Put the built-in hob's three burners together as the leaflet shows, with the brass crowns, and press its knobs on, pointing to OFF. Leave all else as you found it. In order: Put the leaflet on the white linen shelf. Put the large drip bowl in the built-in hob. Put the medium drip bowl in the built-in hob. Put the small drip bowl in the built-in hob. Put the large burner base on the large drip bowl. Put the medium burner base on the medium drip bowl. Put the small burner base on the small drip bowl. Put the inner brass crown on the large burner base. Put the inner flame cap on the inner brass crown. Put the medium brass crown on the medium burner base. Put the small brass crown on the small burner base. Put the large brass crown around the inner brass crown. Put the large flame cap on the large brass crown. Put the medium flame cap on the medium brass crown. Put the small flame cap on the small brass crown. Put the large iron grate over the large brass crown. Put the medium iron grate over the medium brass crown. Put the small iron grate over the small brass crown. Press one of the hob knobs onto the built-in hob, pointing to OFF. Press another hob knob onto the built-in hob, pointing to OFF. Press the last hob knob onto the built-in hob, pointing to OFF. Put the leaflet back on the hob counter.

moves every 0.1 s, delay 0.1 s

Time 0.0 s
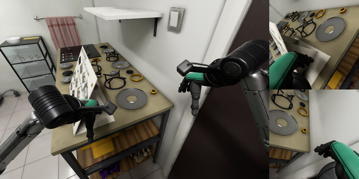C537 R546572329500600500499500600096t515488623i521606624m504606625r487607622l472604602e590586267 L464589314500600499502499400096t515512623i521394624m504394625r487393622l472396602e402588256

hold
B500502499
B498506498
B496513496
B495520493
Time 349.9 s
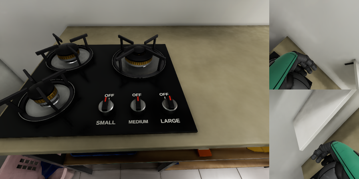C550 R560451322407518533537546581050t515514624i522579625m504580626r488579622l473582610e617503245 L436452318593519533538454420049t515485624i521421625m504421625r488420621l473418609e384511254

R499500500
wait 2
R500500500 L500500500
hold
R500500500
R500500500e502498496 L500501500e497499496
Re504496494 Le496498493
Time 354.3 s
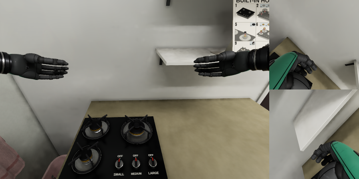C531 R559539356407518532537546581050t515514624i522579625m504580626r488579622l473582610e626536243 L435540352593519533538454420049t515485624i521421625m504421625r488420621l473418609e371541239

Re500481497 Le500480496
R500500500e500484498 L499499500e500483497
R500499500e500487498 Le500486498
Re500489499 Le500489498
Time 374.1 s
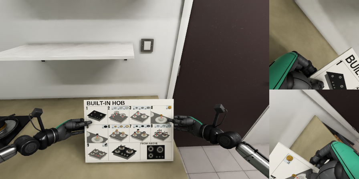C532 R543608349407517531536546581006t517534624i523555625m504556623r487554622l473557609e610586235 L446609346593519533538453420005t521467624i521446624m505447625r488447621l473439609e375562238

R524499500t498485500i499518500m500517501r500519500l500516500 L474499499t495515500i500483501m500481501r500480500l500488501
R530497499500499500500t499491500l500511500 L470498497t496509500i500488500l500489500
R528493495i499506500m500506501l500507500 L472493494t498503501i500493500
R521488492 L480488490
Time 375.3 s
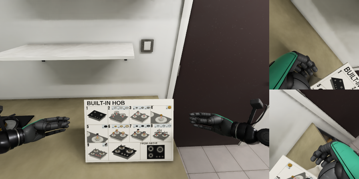C532 R564596341407518531536546581040t515519624i521574625m504575625r487575621l472576610e619571223 L425597336592519534539454420040t515481624i521426625m504426626r487425621l473423609e371551222

hold
R500500501
hold
L500500500
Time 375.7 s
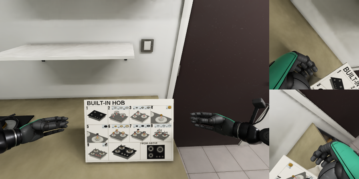C532 R564596341407518531535546581040t515519624i521574625m504575625r487575621l472576610e619572223 L425597336592519534539454420040t515481624i521426625m504426626r487425621l473423609e371552221

hold
L501500500
hold
hold
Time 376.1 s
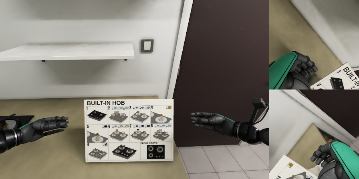C532 R564596341407518531535546581040t515519624i521574625m504575625r487575621l472576610e619572223 L425597336592518534538454420040t515481624i521426625m504426626r487425621l473423609e371552222

hold
hold
hold
hold
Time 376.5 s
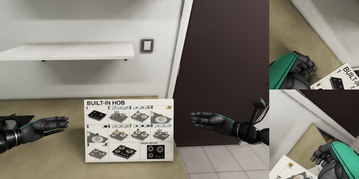C532 R564596341407518531535546581040t515519624i521574625m504575625r487575621l472576610e619572223 L425597336592518534538454420040t515481624i521426625m504426626r487425621l473423609e371551222

hold
hold
hold
hold
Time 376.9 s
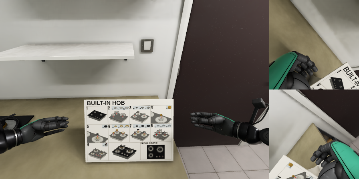C532 R564596341407518531535546581040t515519624i521574625m504575625r487575621l472576610e619572223 L425597336592519534538454420040t515481624i521426625m504426626r487425621l473423609e371551222

done
